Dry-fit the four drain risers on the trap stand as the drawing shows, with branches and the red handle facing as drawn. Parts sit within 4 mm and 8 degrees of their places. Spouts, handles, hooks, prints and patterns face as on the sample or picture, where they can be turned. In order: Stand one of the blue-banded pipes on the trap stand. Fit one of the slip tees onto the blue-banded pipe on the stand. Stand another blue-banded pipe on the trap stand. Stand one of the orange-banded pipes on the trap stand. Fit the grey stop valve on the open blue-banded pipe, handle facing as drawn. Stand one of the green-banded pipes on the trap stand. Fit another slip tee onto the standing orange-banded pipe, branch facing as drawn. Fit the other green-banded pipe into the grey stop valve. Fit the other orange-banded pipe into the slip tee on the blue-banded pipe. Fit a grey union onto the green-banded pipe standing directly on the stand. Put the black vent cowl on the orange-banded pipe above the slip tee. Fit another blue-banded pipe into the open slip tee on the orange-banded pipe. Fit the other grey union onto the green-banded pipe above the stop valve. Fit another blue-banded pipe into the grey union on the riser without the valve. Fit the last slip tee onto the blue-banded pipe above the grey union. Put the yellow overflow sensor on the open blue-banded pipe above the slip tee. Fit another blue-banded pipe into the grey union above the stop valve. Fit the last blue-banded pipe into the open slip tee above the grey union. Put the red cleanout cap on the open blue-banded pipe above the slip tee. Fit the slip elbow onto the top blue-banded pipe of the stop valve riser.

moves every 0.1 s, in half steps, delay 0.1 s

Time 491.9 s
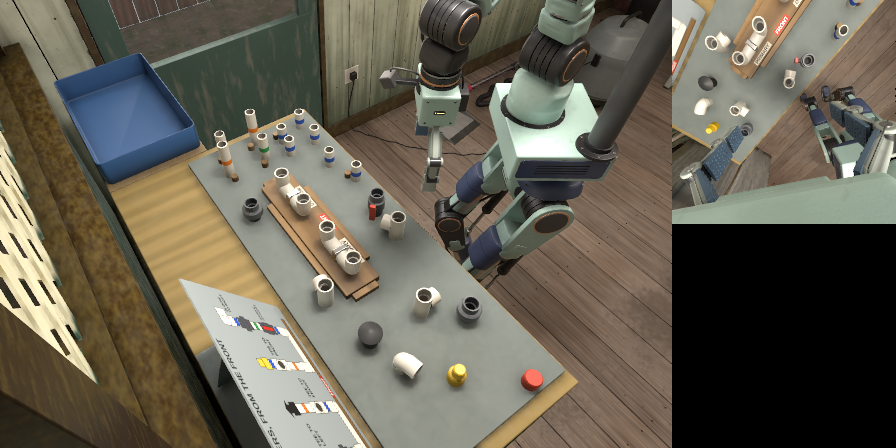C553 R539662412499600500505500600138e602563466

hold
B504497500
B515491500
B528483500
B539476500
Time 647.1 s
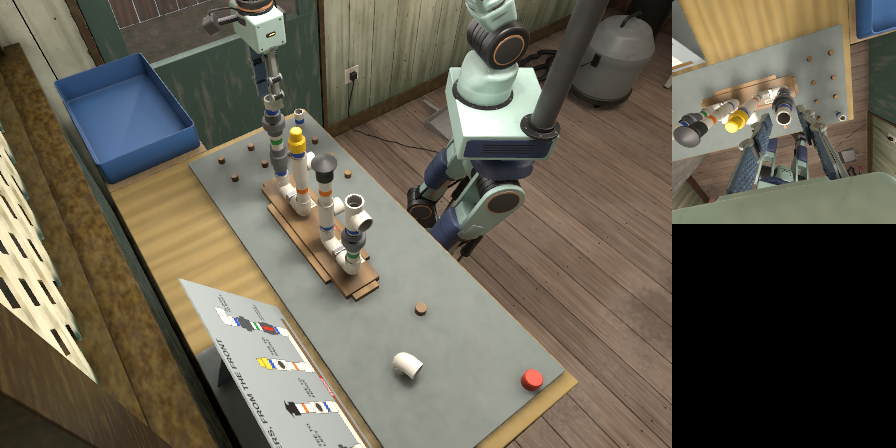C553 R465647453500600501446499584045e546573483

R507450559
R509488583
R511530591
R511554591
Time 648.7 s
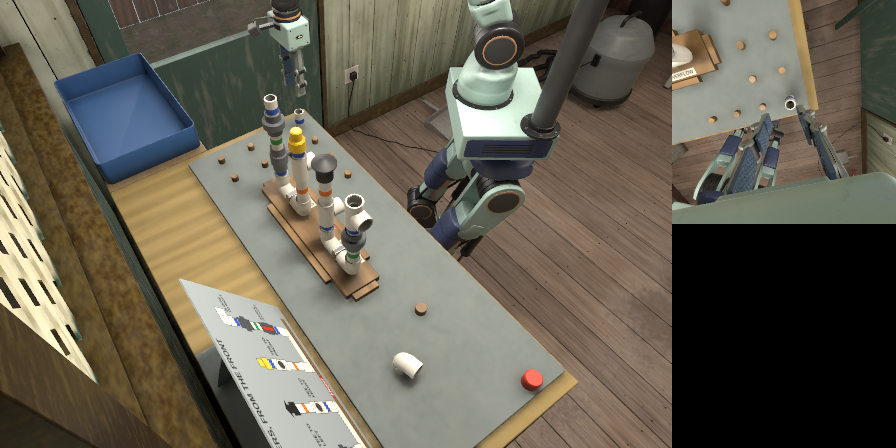C553 R473691515501600500445500584045e545573503

R502562514
R501534506
hold
R500500500
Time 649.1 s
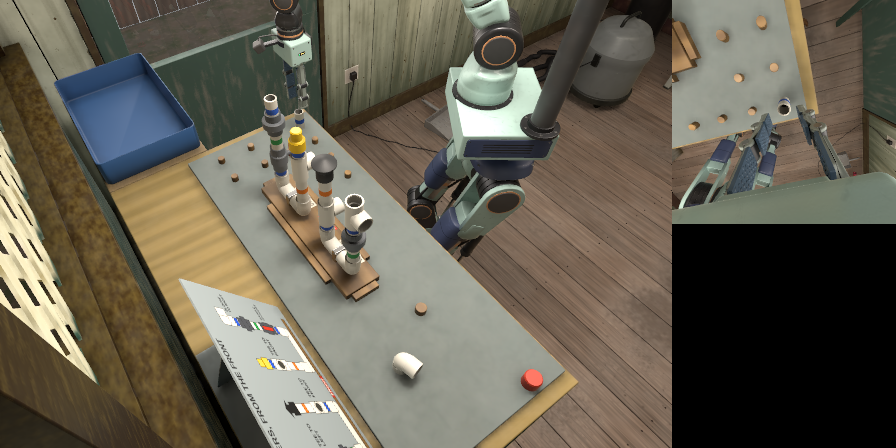C553 R473702518501600500445500584045e539577505

hold
R500504500
R501522498
R501540498
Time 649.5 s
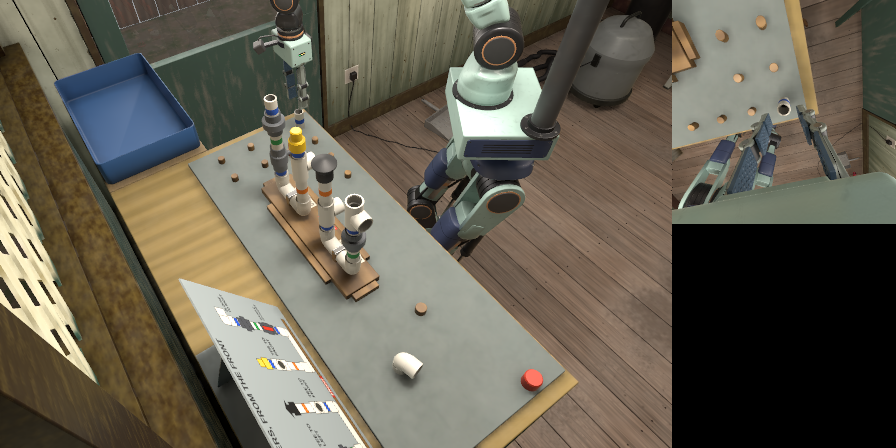C553 R473703518500600501445500584045e539577505

R498546499
R500542500
R500530500
R500520500
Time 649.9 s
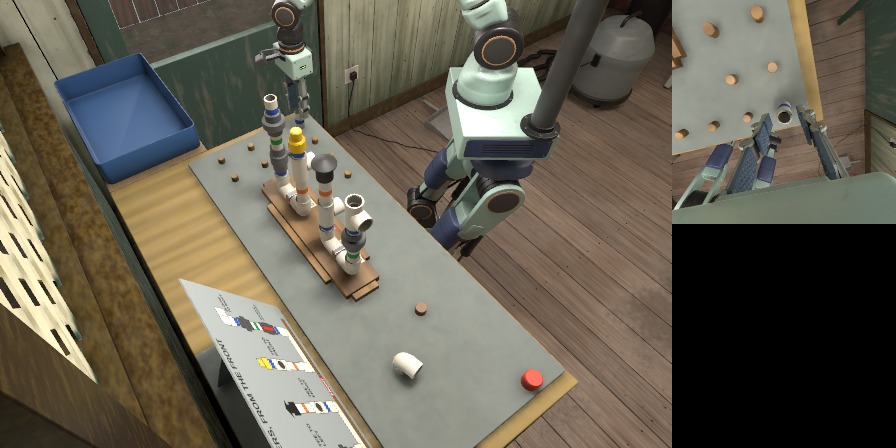C553 R473713517501600500445500584045e534582506

R500510500
R500504500
hold
R500500500499500502460
R500500500499500502460
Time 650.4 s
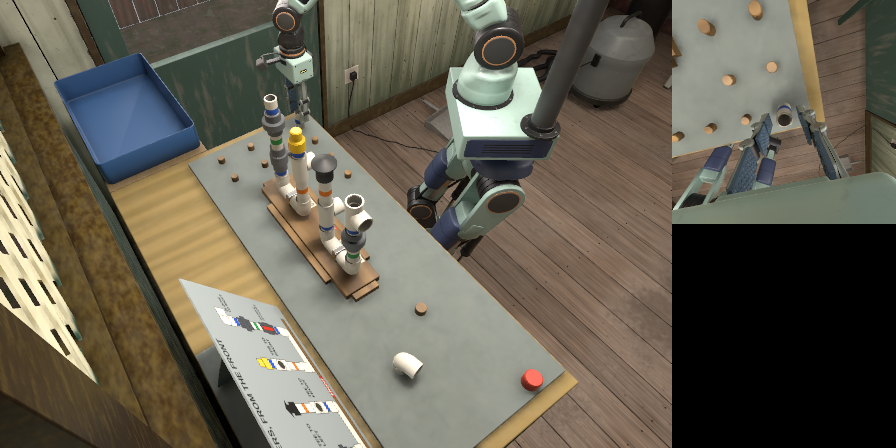C553 R473714517500600500445500584045e533582506

R500500500500500500460
R500500500500500500464
hold
hold
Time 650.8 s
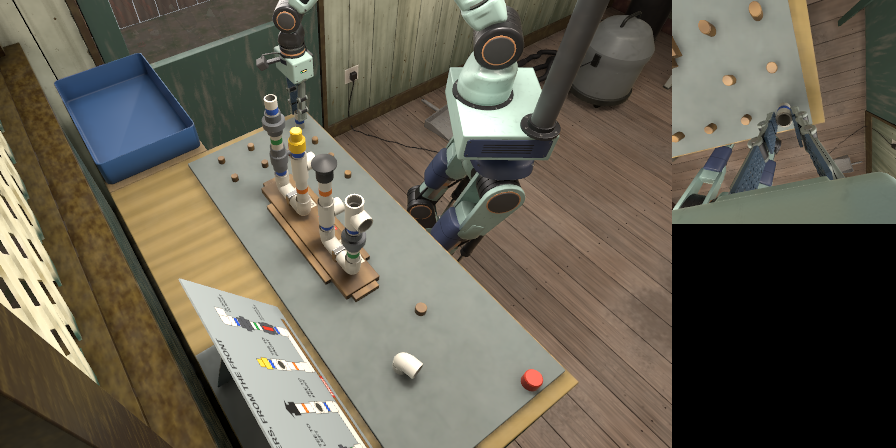C553 R473714517500600500445500584025e533582506

hold
hold
R501470498
R506440492
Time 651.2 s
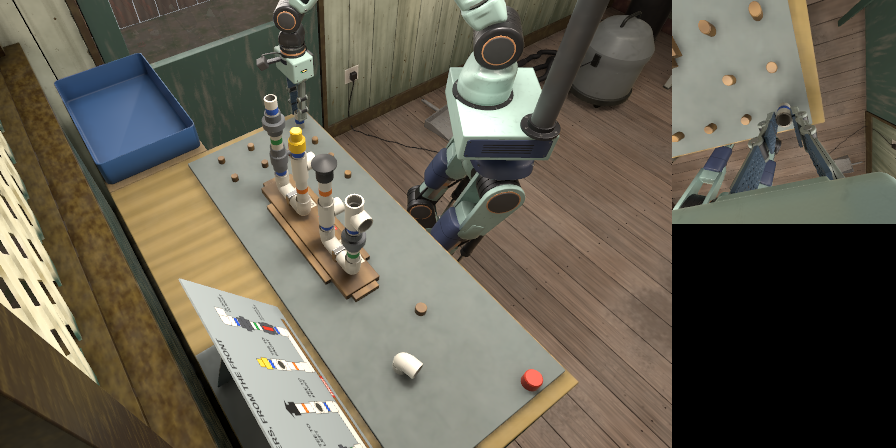C553 R473714517500600500445500584025e535581506

R521426468
R536432442501500498500
R547438428
R549444425
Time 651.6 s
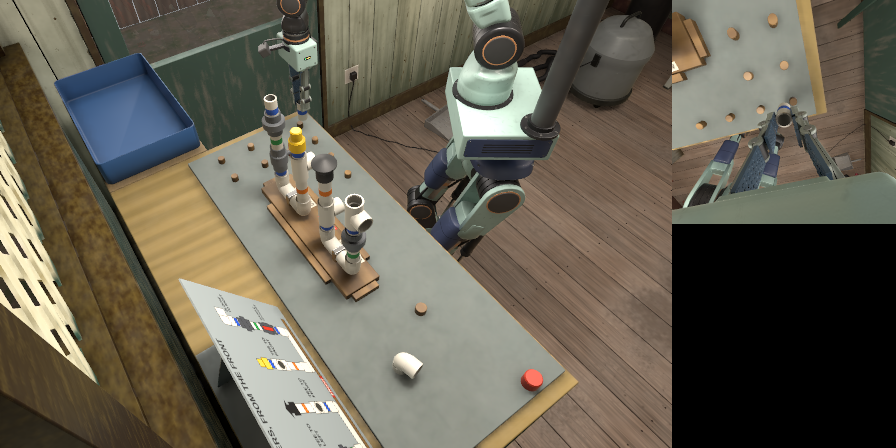C553 R478699509499600501445499584025e548572500

R550448423
R552450421
R553450420
R552452421
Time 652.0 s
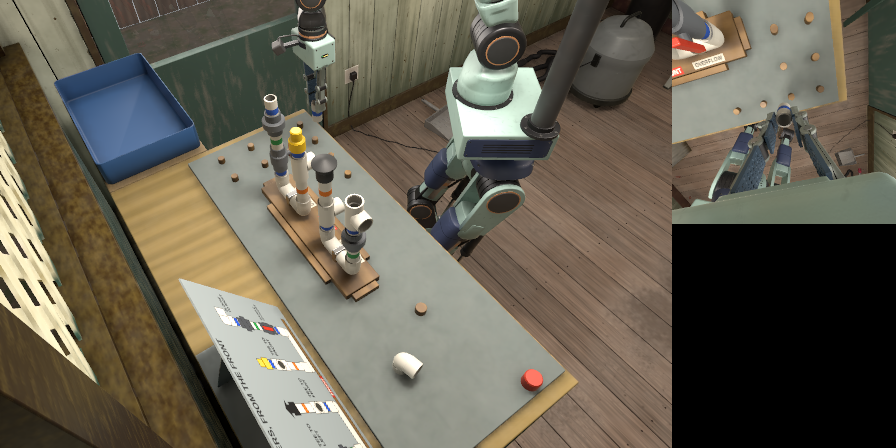C553 R489688492499600501445499584025e562565495

R548452419
R544452418
R541450416
R537450414
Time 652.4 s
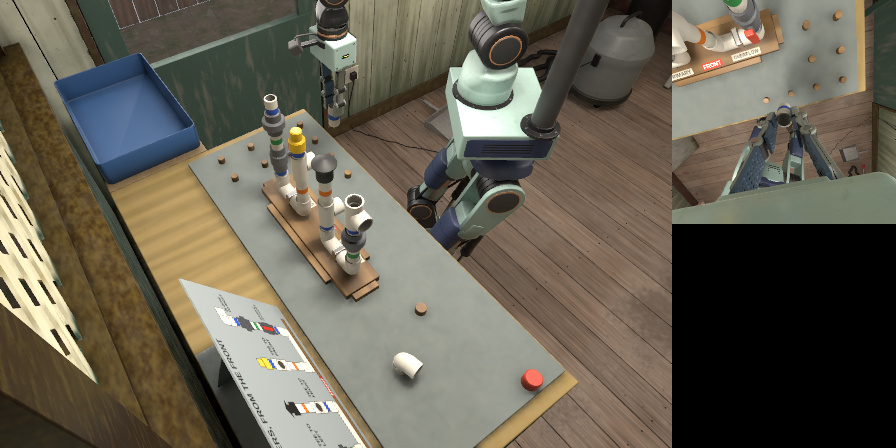C553 R500677475499600501446499584025e574562492

R532450410
R526450408
R521450409
R516450408
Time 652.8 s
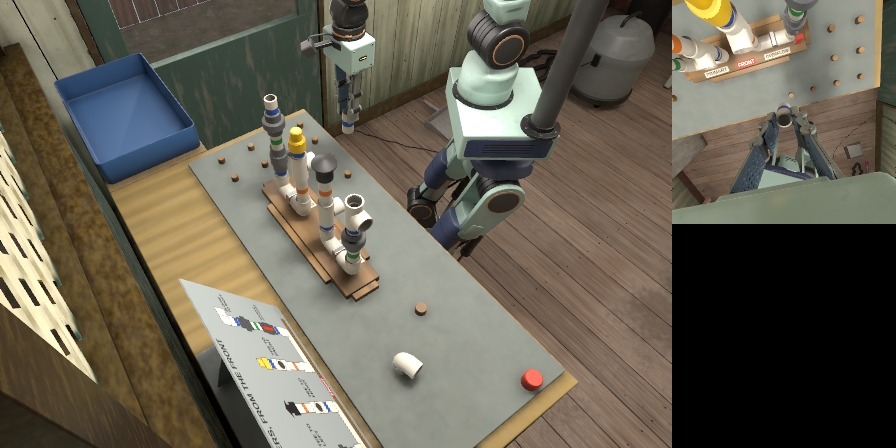C553 R506666455499600501446499584025e578562491

R513450406
R509452405
R502452405
R496452406
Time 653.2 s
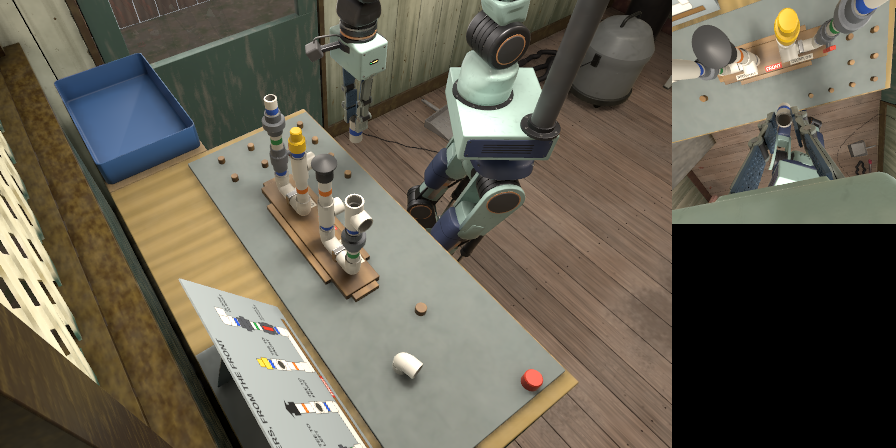C553 R508655435499600501446499584025e574563486

R494452405
R493454404
R494456402
R491462403
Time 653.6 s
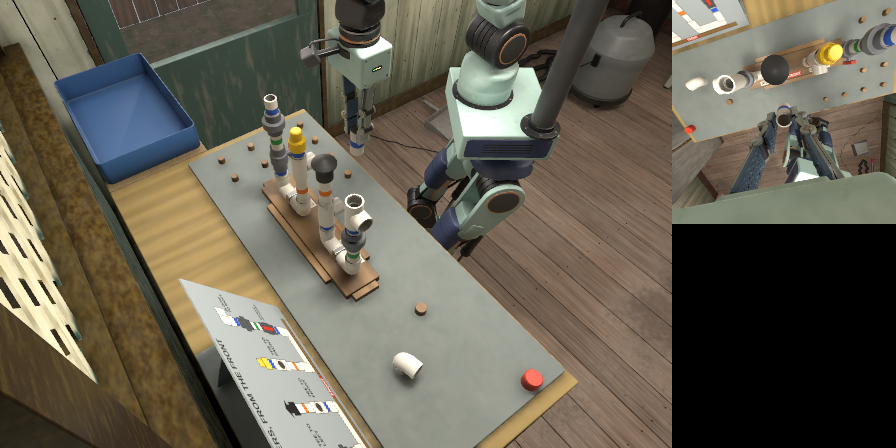C553 R507645414500600501446499584025e564567477

R491470400
R493484404
R495508425
R497528453
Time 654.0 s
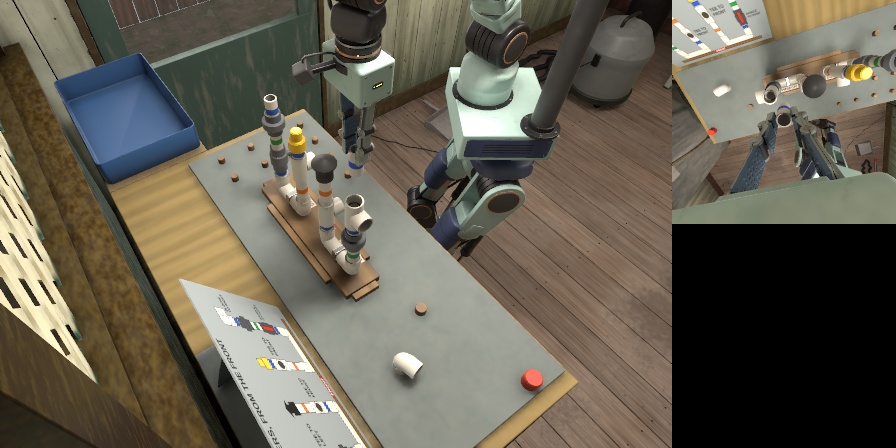C553 R506639396500600501446499584025e556573467

R497522480
hold
hold
hold
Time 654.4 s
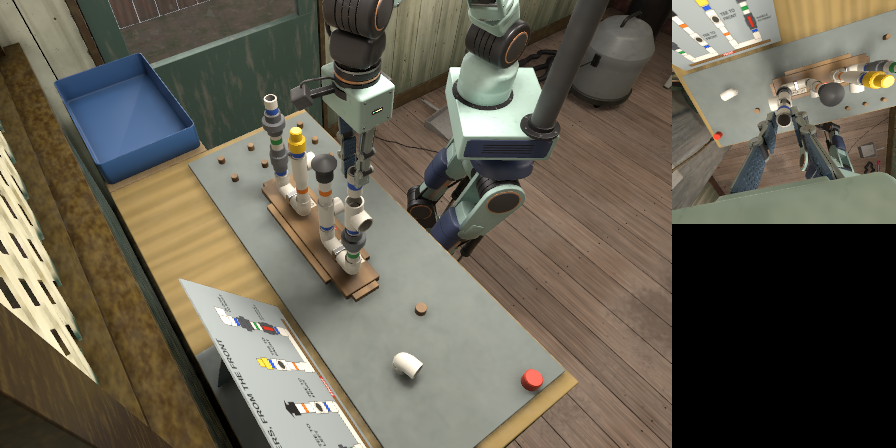C553 R505643389499600500446499584025e553576462

R500514500
R499528502
R499528502
R499518502
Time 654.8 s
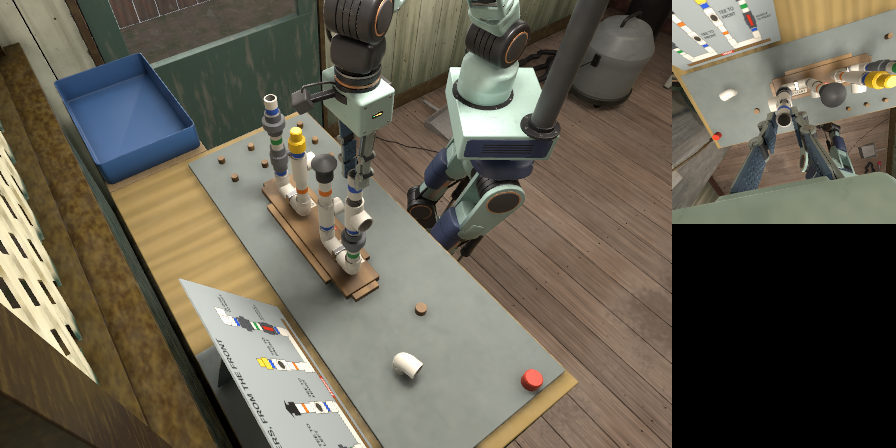C553 R505647390499600500446499584025e553576463

R500514500
R500514500
R500516500
R500520500
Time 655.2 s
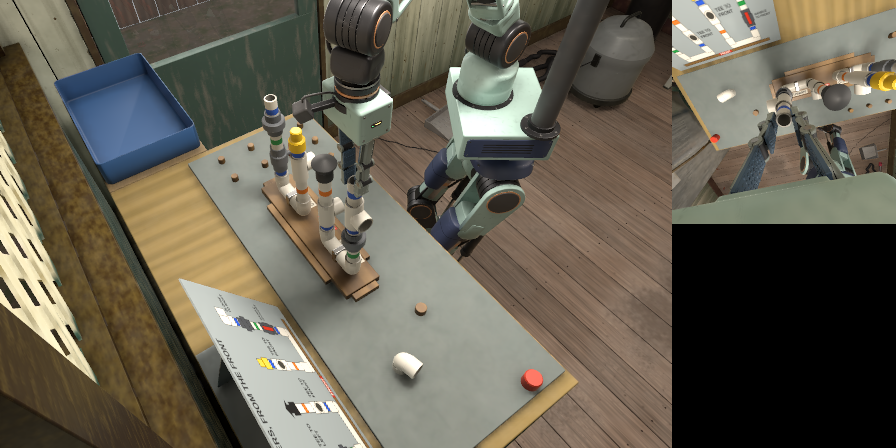C553 R505649390499600500446499584025e553576463

R500526500
R500528500
R500532500
R500538500
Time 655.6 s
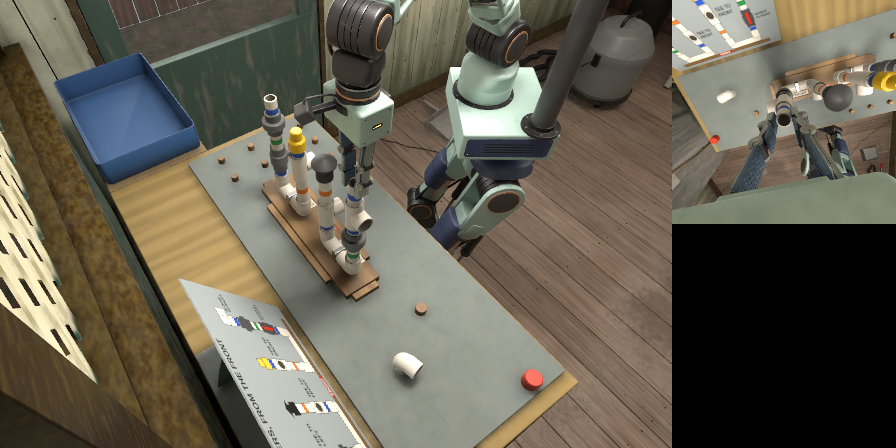C553 R505651390499600499446500584025e553576463

R500538500
R499536502
R499532502
hold
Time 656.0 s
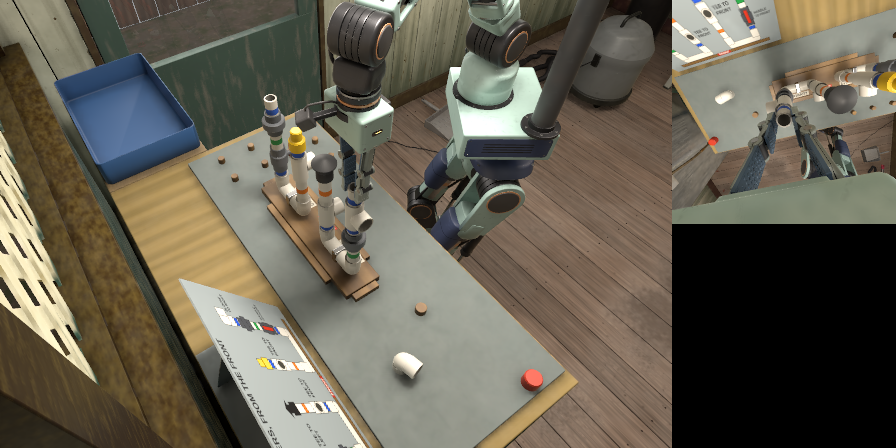C553 R505654390498600499445500584025e553576463

hold
hold
R500514500
R500504500503500500521
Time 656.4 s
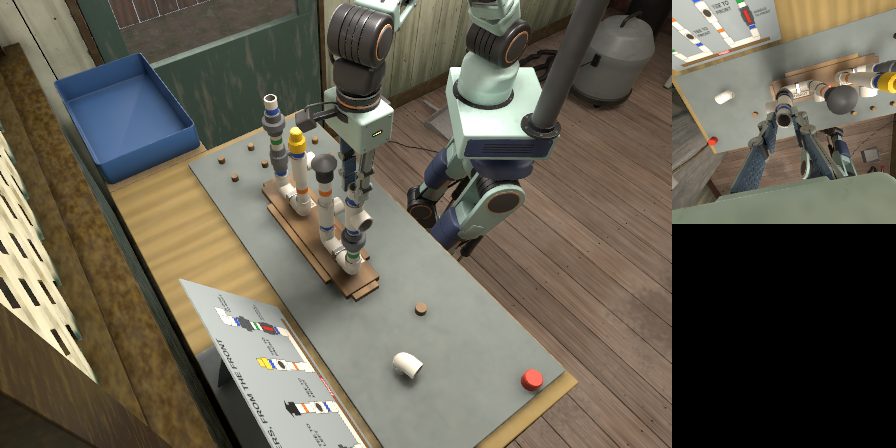C553 R505654390499600499445500584025e553576463

R500502500
R500500500501502498500
hold
R500494500500500500511
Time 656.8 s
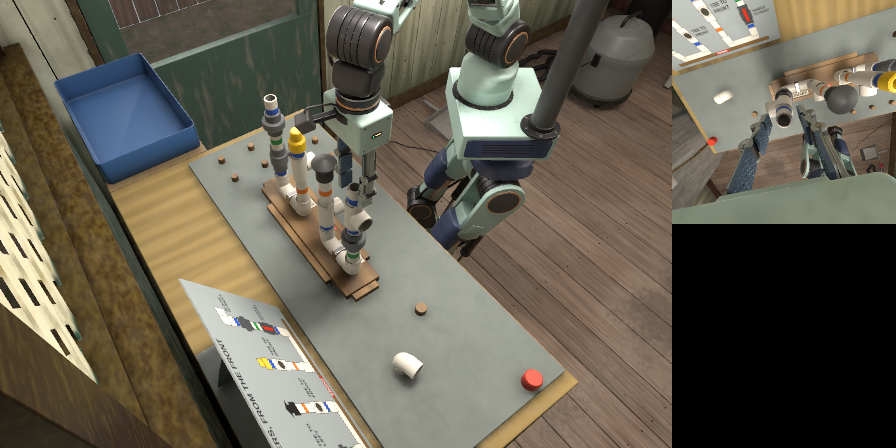C553 R505654390499600500446499584046e553576463

R500468500
R508440496
R532438476
R559458456
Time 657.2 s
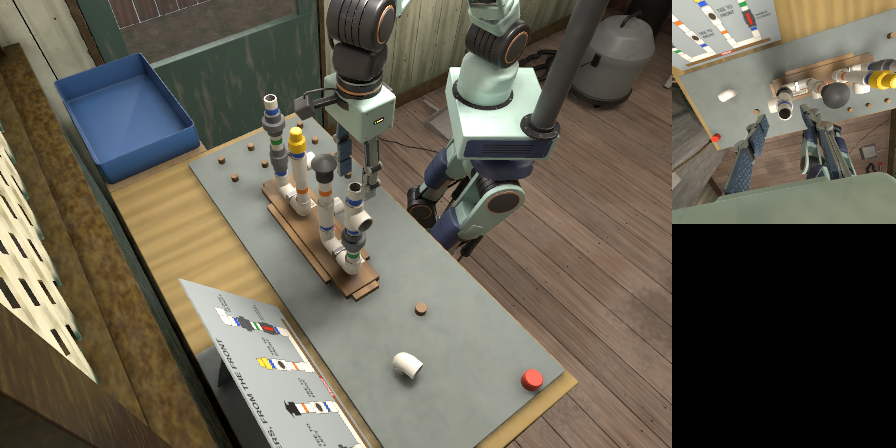C553 R508644388499600500446500584058e555576462

R579494441
R584526437
R583546439
R583554439
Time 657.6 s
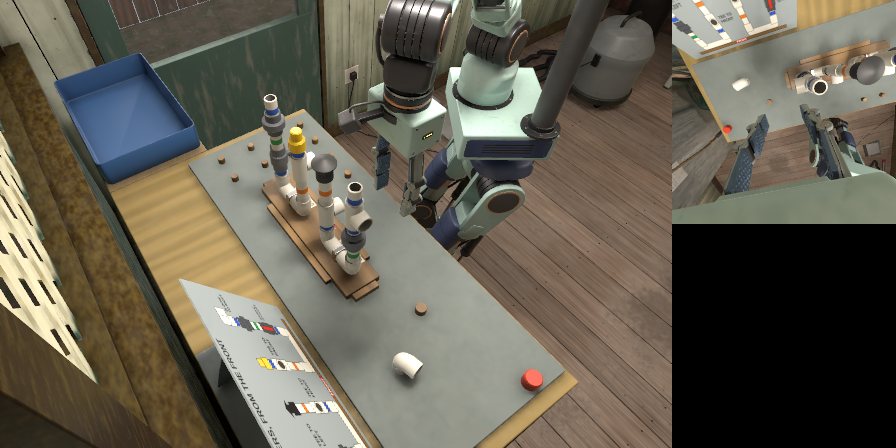C553 R525647375499600500446499584058e559577455

R578556443
R577558444
R575560443
R575562443
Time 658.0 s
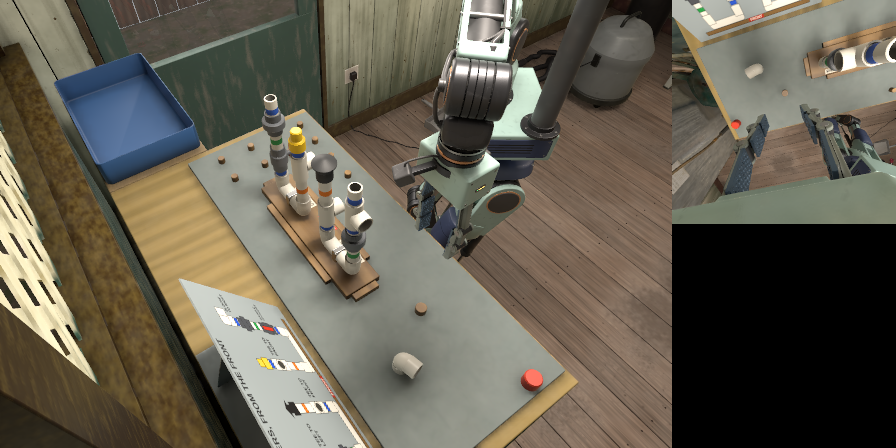C553 R542660362499600501446499584058e562581446

R575564443
R574564445
R574564445
R573566446
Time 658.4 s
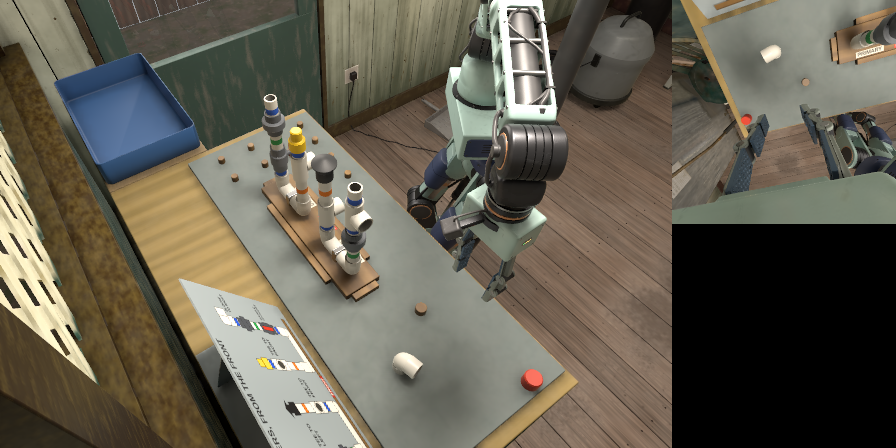C553 R558674350499600501446499584058e567589435

R573568446
R573570446
R572570448
R569574449
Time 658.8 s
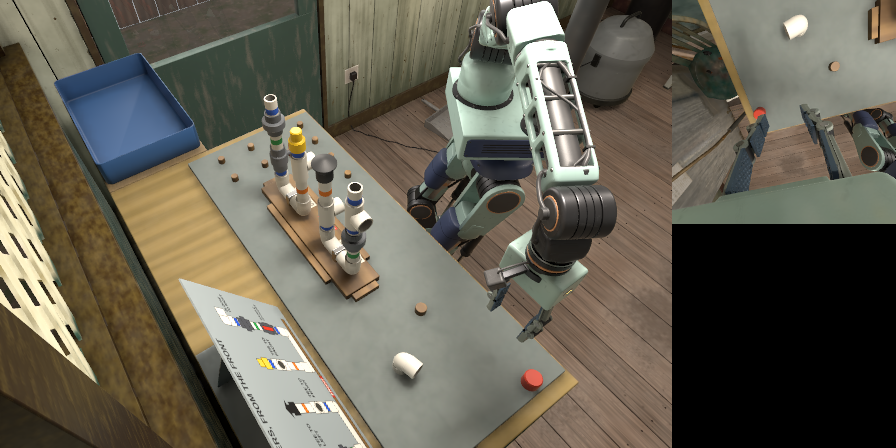C553 R572687340499600501446499584058e571597426

R565578451
R559580456
R545574468
R527560480
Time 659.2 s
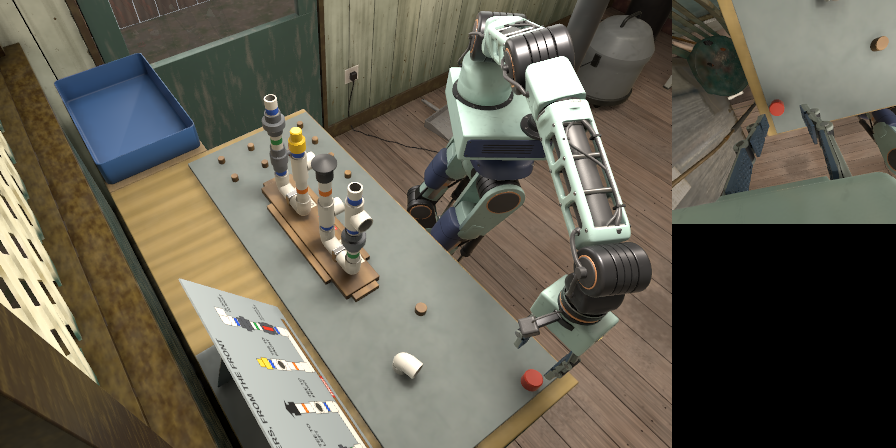C553 R586706329499600501446499584058e580615414

R511532491
hold
hold
hold
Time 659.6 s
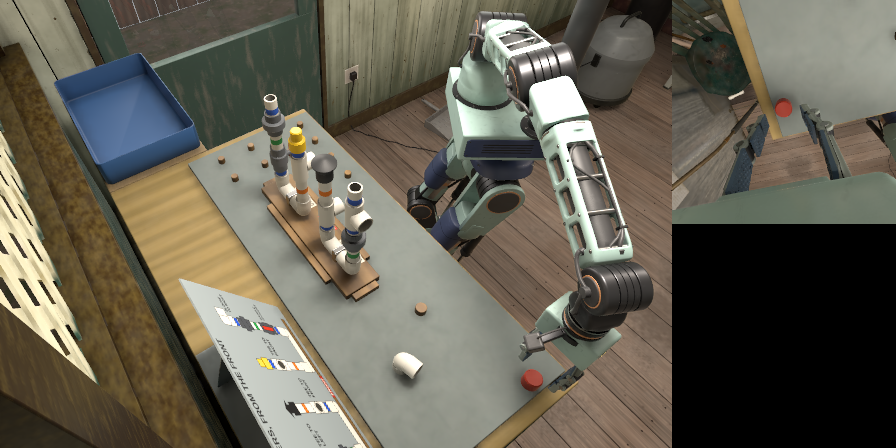C553 R588710328499600500446500584058e581618412

R501522498
R501542498
R501550498
R500540500498500499500
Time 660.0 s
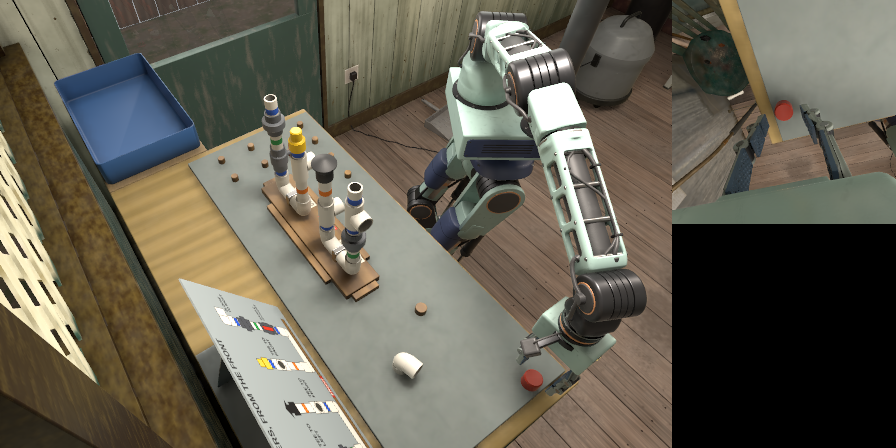C553 R588715327499600500445499584058e581620412

R500530500
R500520500
R500510500
R500504500
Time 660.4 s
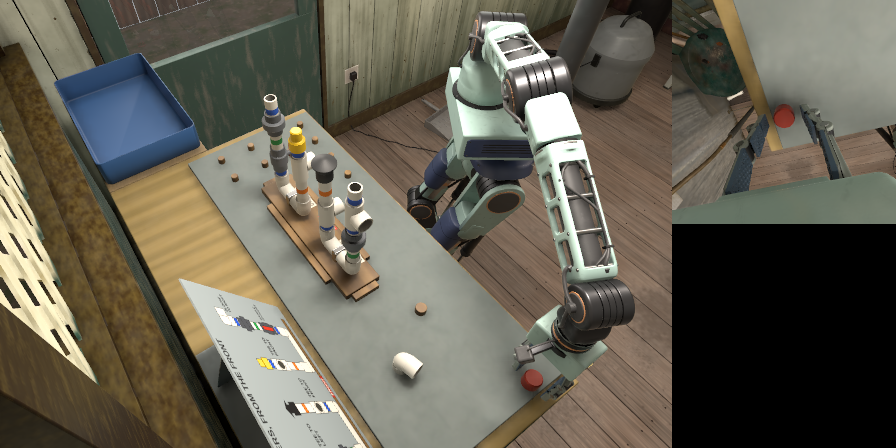C553 R588721328499600499445500584058e581623411

hold
R500500500500500500460
R500500500500500500460
R500498500500500500460
R500500500500500500460
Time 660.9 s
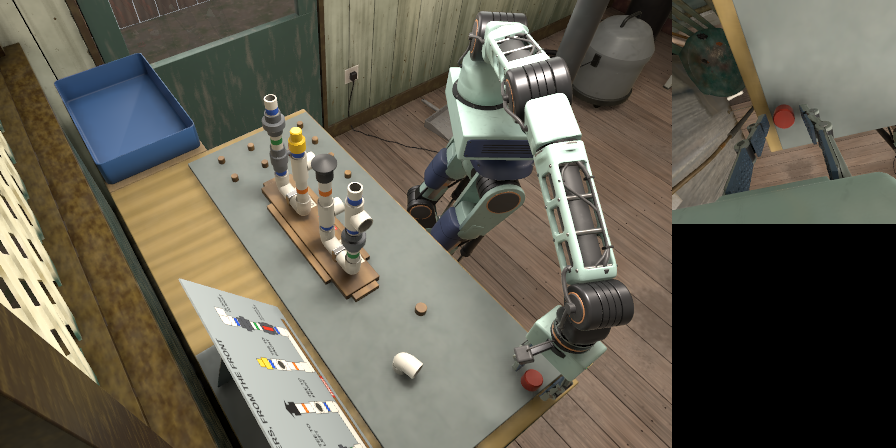C553 R588721327499600499445500584046e581623411

R500500500500500500460
hold
hold
hold
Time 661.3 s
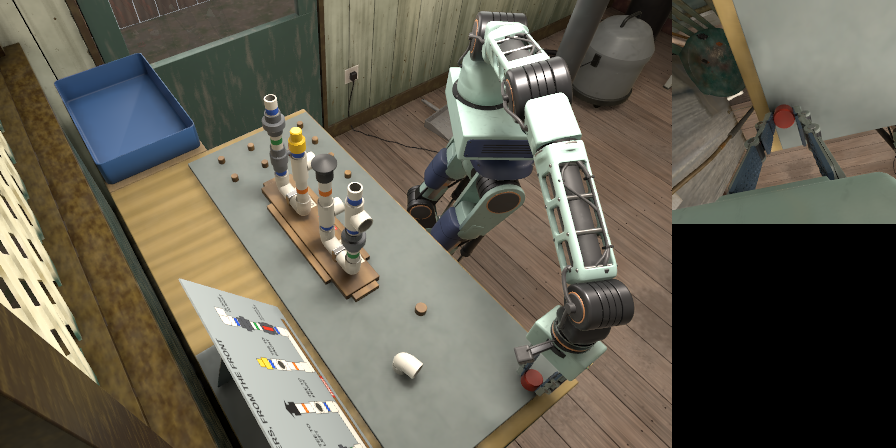C553 R588721328499600499445500584033e581623411

hold
hold
R497468500
R491436506
R469418522500502500500
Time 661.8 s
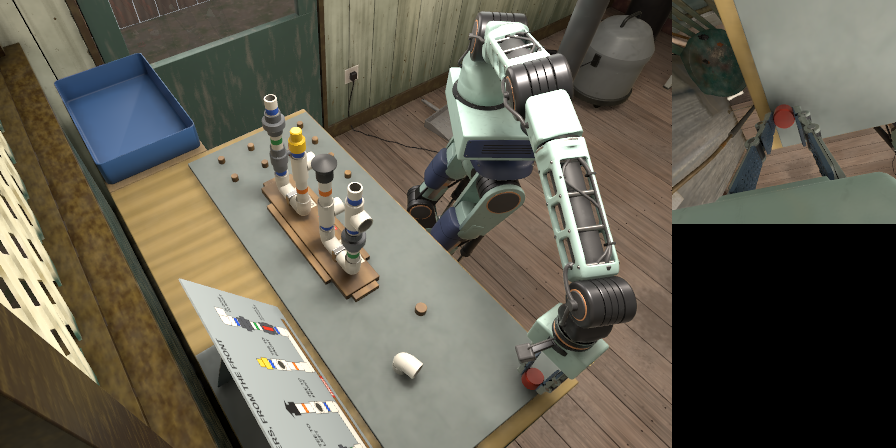C553 R587715328499600499445501584033e580619412

R446420540
R433422548501504498500
R433424553
R431426551503504500500
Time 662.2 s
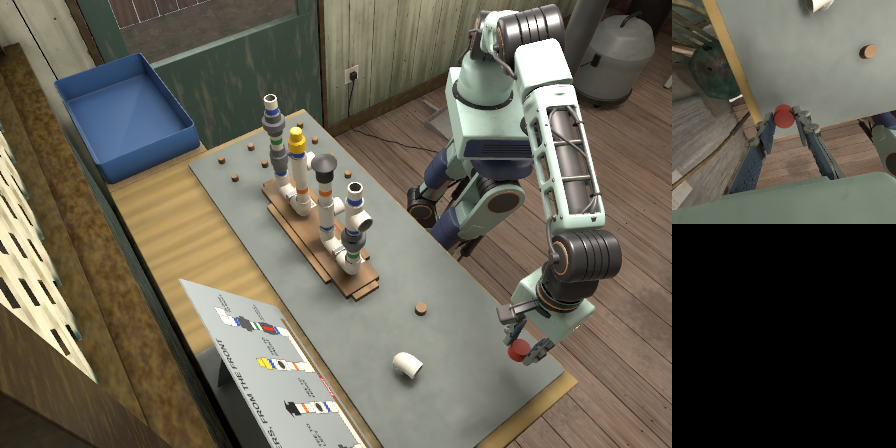C553 R574698338500600499447501585033e573602422

R429426550
R431430551502502501500
R430430553502504501500
R430428553
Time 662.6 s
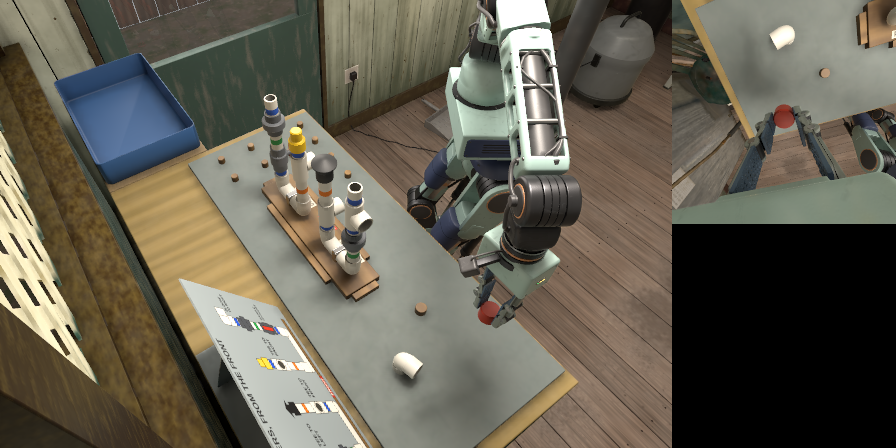C553 R559682349499600499450501586033e567590434

R428430552503504500500
R428432552
R428432552500504500500
R427430554
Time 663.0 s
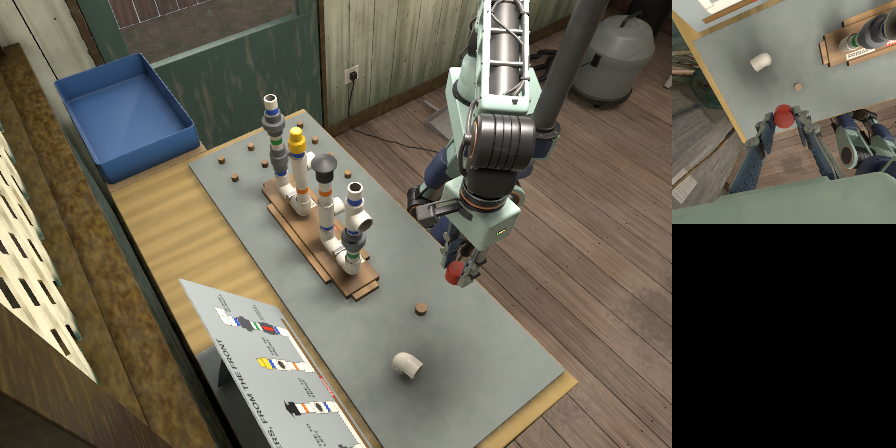C553 R544667361500600499452501588033e563582445

R427432554502502501500
R425432552502504501500
R427434554
R426438555501504498500
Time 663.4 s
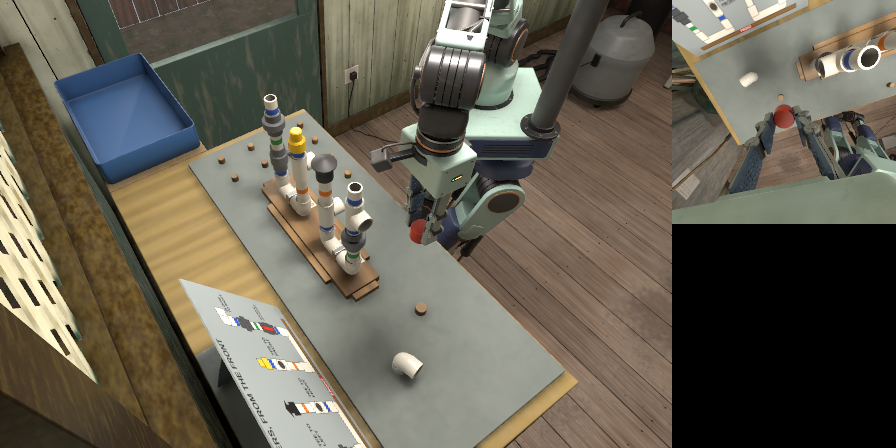C553 R528653372499600499454500589033e560577454

R423438556
R423444556502502501500
R423452556502504501500
R436478548
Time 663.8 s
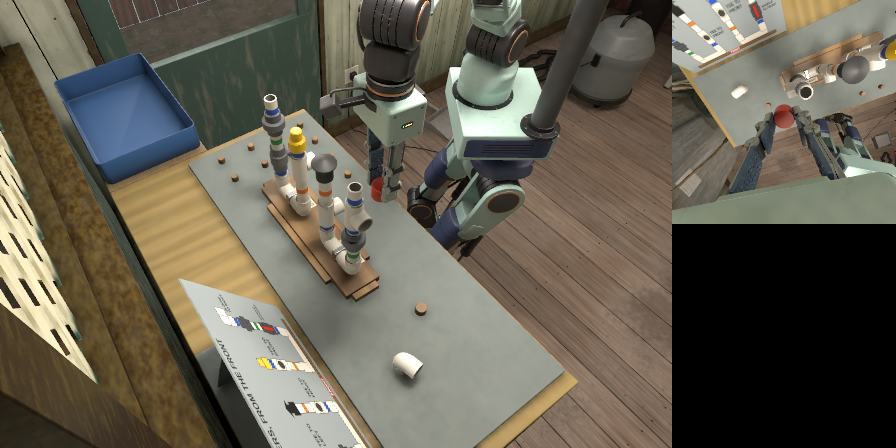C553 R512640385500600500456500590033e557576460

R454504533
R477510515
R492504504
hold
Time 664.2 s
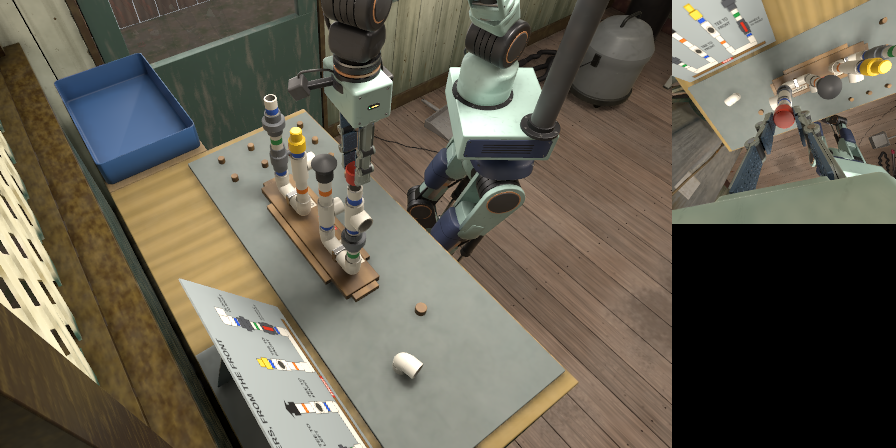C553 R505641389500600500457500590033e555576461

hold
R500516500499502502500
R502528501
R500526500
